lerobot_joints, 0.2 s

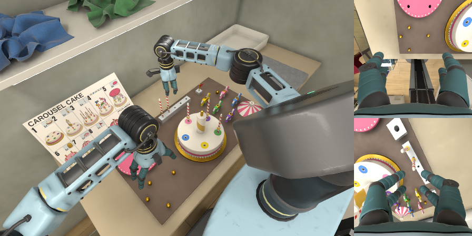R joints 94 28 -93 54 -87 91 -124, 613 -234 1052, 0 0 -100, 87 -50 0, 30, tips 18 -23 131, 19 24 131, -19 23 131, -19 -23 131. L joints 103 37 -84 124 -74 95 -2, 340 76 1118, 0 0 -100, 0 -100 0, 112, tips 19 66 131, 19 -66 131, -19 -66 131, -19 66 131. Torso joints 761. Base. Camera 97 168 1664, 47 -39 -79, -69 -72 -6
{"right_j1.pos": 94.1, "right_j2.pos": 28.2, "right_j3.pos": -92.8, "right_j4.pos": 54.2, "right_j5.pos": -86.8, "right_j6.pos": 91.5, "right_j7.pos": -124.3, "right_grip.pos": 27, "right_thumb_x.pos": 18.4, "right_thumb_y.pos": -22.7, "right_thumb_z.pos": 130.7, "right_index_x.pos": 18.6, "right_index_y.pos": 23.6, "right_index_z.pos": 130.7, "right_middle_x.pos": -18.6, "right_middle_y.pos": 22.6, "right_middle_z.pos": 130.7, "right_ring_x.pos": -18.6, "right_ring_y.pos": -23.0, "right_ring_z.pos": 130.6, "left_j1.pos": 103.0, "left_j2.pos": 36.8, "left_j3.pos": -84.5, "left_j4.pos": 123.9, "left_j5.pos": -73.9, "left_j6.pos": 95.2, "left_j7.pos": -1.7, "left_grip.pos": 100, "left_thumb_x.pos": 18.6, "left_thumb_y.pos": 66.1, "left_thumb_z.pos": 131.0, "left_index_x.pos": 18.6, "left_index_y.pos": -66.1, "left_index_z.pos": 131.0, "left_middle_x.pos": -18.6, "left_middle_y.pos": -66.1, "left_middle_z.pos": 131.0, "left_ring_x.pos": -18.6, "left_ring_y.pos": 66.1, "left_ring_z.pos": 131.0, "t1.pos": 760.8, "forward.pos": 0.0, "left.pos": 0.0, "turn_left.pos": 0.0}

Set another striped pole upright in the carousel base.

{"right_j1.pos": 93.7, "right_j2.pos": 28.2, "right_j3.pos": -92.9, "right_j4.pos": 54.1, "right_j5.pos": -86.9, "right_j6.pos": 91.1, "right_j7.pos": -124.4, "right_grip.pos": 26, "right_thumb_x.pos": 18.4, "right_thumb_y.pos": -20.7, "right_thumb_z.pos": 130.7, "right_index_x.pos": 18.6, "right_index_y.pos": 21.6, "right_index_z.pos": 130.8, "right_middle_x.pos": -18.6, "right_middle_y.pos": 20.7, "right_middle_z.pos": 130.7, "right_ring_x.pos": -18.6, "right_ring_y.pos": -21.1, "right_ring_z.pos": 130.6, "left_j1.pos": 103.0, "left_j2.pos": 36.8, "left_j3.pos": -84.5, "left_j4.pos": 123.9, "left_j5.pos": -73.9, "left_j6.pos": 95.2, "left_j7.pos": -1.7, "left_grip.pos": 100, "left_thumb_x.pos": 18.6, "left_thumb_y.pos": 66.1, "left_thumb_z.pos": 131.0, "left_index_x.pos": 18.6, "left_index_y.pos": -66.1, "left_index_z.pos": 131.0, "left_middle_x.pos": -18.6, "left_middle_y.pos": -66.1, "left_middle_z.pos": 131.0, "left_ring_x.pos": -18.6, "left_ring_y.pos": 66.2, "left_ring_z.pos": 131.0, "t1.pos": 760.8, "forward.pos": -0.1, "left.pos": 0.0, "turn_left.pos": 0.0}
